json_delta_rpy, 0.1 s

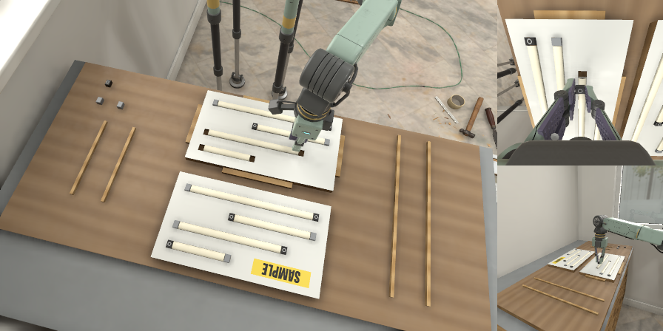R 617 280 87, 0 -1 -100, 100 8 0, 16. Base. Camera 971 246 737, -36 -9 -93, -31 95 3

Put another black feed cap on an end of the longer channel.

{"arm": {"position": {"x": 0.8, "y": 4.1, "z": -4.1}, "grip": 0.00}}
